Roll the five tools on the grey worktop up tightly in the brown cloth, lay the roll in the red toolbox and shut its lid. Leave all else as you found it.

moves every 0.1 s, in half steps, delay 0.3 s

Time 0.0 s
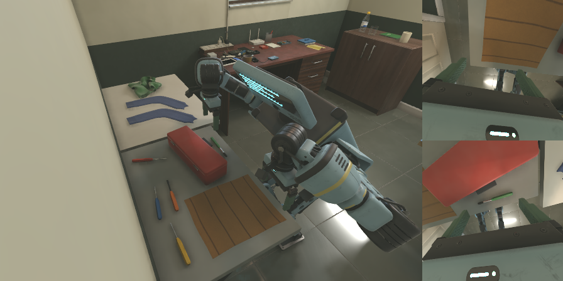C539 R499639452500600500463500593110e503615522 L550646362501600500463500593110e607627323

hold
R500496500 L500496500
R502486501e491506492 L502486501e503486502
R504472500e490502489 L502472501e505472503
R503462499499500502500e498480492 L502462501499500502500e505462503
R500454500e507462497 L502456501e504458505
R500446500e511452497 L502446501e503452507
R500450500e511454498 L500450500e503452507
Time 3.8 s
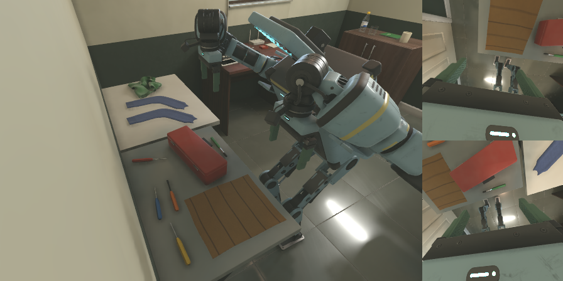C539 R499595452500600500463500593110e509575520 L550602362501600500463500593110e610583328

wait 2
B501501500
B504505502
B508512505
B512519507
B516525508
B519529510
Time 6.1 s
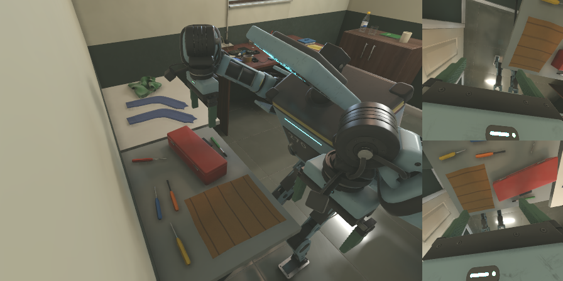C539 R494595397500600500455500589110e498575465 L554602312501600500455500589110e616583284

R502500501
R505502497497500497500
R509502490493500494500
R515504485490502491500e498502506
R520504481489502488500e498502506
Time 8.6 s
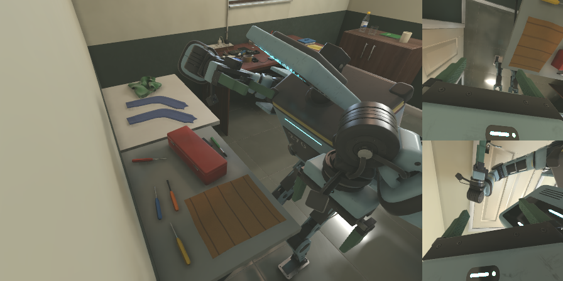C539 R528558367565501424570537561110e493588479 L553602312501600500455500589110e616583284

R423478495511524418500e498520522
R418496497513524418500
R415514499515524419500
R415528501516524421500
R420544504520524424500
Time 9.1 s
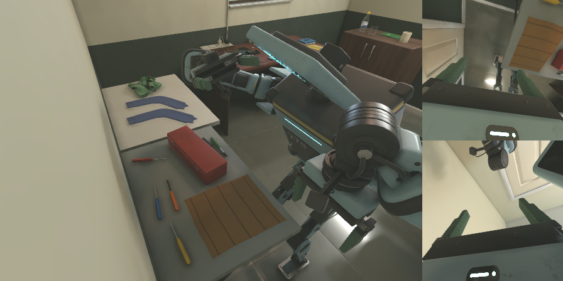C539 R510547365531468410585468541110e492593485 L553602312501600500455500589110e616583284

R427560508520524429500e501514517
R437570511520522431500e499524518
R444580515521522435500e501518519
R453584520521522440500e502514515
R462586523522520444500e502514515
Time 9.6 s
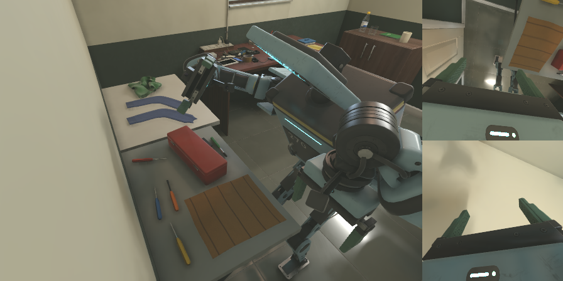C539 R488559366488477403546412515110e492597491 L554602312501600500455500589110e616583284

R472588525524520446500e502510513
R484584529524520453500
R489580530523518457500
R496572530519516462500
R500568529518514466500
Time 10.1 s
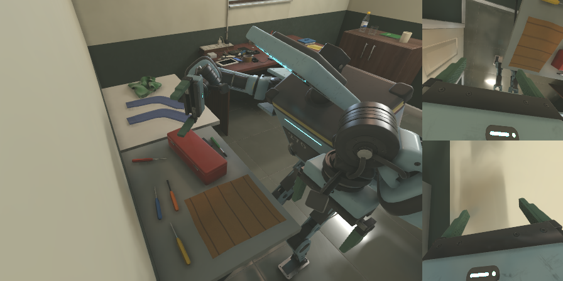C539 R478582373465511407492401492110e492602496 L553602312501600500455500589110e616583284

R502560528518512472500e500510506
R503550526517510476500
R504540522514508479500
R505532518511508484500
R504524514507506490500
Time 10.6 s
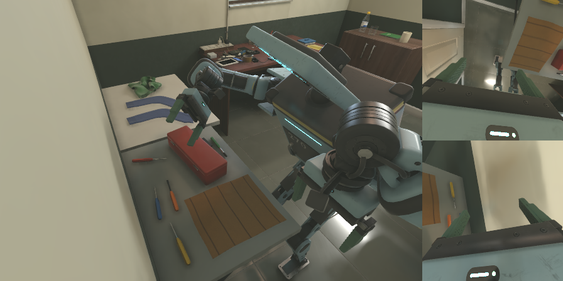C539 R477601381461539417459412478110e493604499 L553602312501600500455500589110e616583284

R504514509504504493500
R501506504
hold
hold
R491522495506502493493 L484514506500510500495
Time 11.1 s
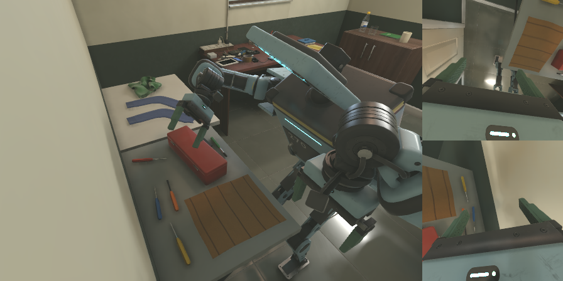C539 R478608385462549422447419475110e494604500 L553602312501600500455500589110e616583284

R479544492512506487482 L464530510498520499488
R470562489518508482500 L449544512498528501500
R466570488521510479488 L442550515498534501493
R466574486523512477500 L441552516498536501500
R466576486523512477489 L439552516498534501492
R466574488521512477500 L439552516498534501500
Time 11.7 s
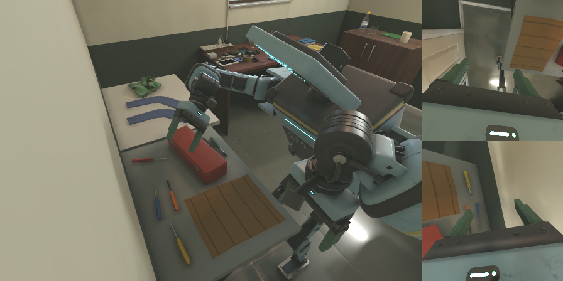C539 R474616383464559428439426471092e492606497 L547608313500600499467501594098e611584284

R466574488521512477489 L439552516498534501493e457512513
R468574489523512477500 L439552516498536501500
R468572489523510477489e495508445 L439552516498536501493
R468572489521510477500e496510441 L439552516497534503500
R468570487521512477489e499514437 L439552516497534503493
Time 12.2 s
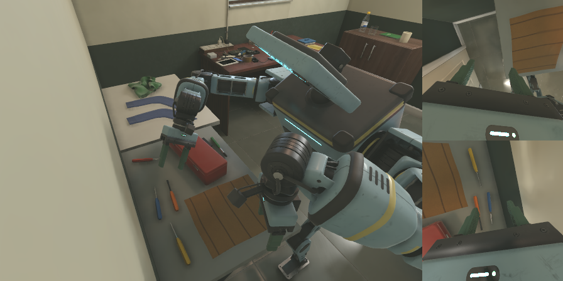C539 R465637380472579446422449465058e489609484 L530622318499600497500503600076e598589287

R468572487521512477500e501518430 L439554518498536501500
R468568489521512479493 L439552518498536501492
R472560490520510483500 L441552516498534501500
R479546492515508485500 L439550516497534503493
R489526495509504492500 L439552516497534503500
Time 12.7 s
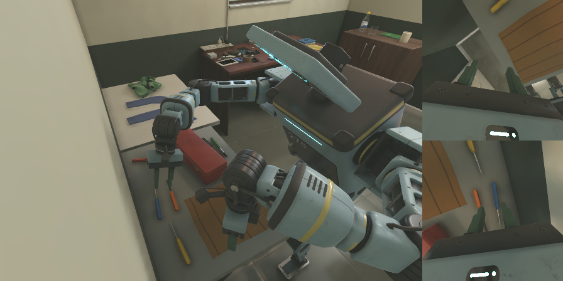C539 R456657376488593466409475466036e488613467 L513637323497600496533505594062e584595293

L439552518498536501493
L439552518498536501500
L439552516495534503493
R500500500 L439552516497534503500
L441550516498534501495
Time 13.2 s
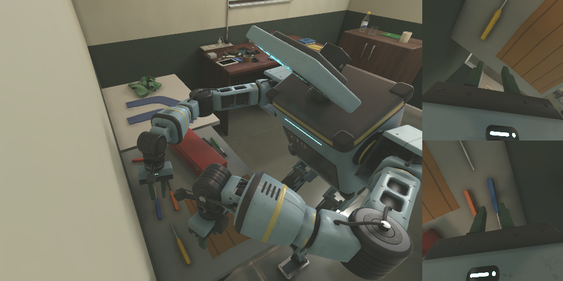C539 R451667375497597477405490469028e490616454 L496651328494600495563507578040e571603301

L448544514498530501500
L459534511498524501500
L477518506
L493506502499504502500
hold
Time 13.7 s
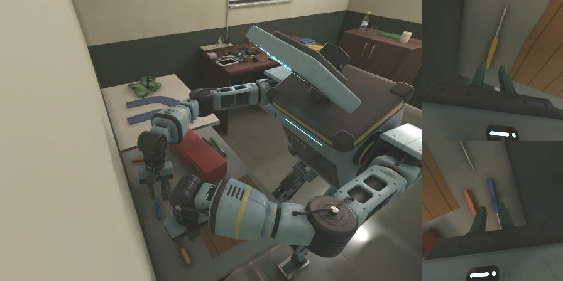C539 R451667375496597477405489469028e490616454 L480665332492600495584509553028e560611315

hold
R497530489
R492556477
R494556477
R498538487
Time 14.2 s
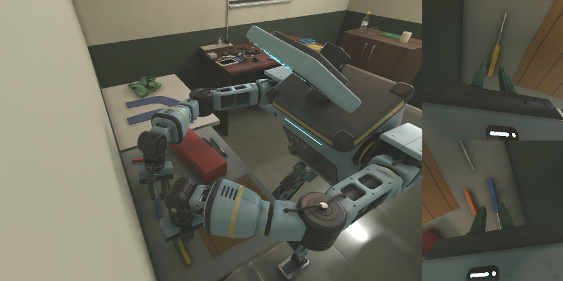C539 R451667375496597477405489469028e490616454 L478668333491599495587510548028e558612317

R501522496
R500510500
hold
hold
R500508500500502500481
